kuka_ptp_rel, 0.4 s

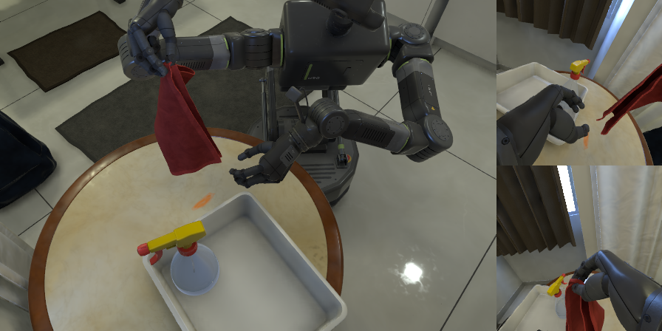R joints 141 71 -42 111 -114 112 -88, 477 -415 1115, 73 27 -63, 48 -86 17, 0, tips 14 37 125, 23 51 124, 6 52 123, -10 43 56, -22 42 51. L joints 108 -3 -64 87 -122 57 -89, 537 -281 882, -25 -78 -57, -95 31 0, 32, tips 15 -23 124, 24 -70 125, 6 -70 125, -10 -40 66, -22 -39 60. Torso joints 47. Camera 1023 -284 1581, -57 3 -82, 4 100 0

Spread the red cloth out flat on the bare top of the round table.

R: GRIP(0.2)
L: GRIP(31.5)
